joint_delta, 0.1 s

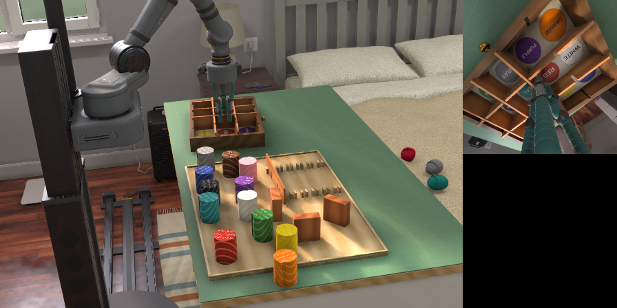R joints -59 41 32 123 -8 29 17, 439 230 50, 0 0 -100, -12 -99 0, 22. Torso joints 799. Base. Camera 156 -1715 861, 14 89 -44, 98 -18 -5

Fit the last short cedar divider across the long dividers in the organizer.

R503495479500494523495499
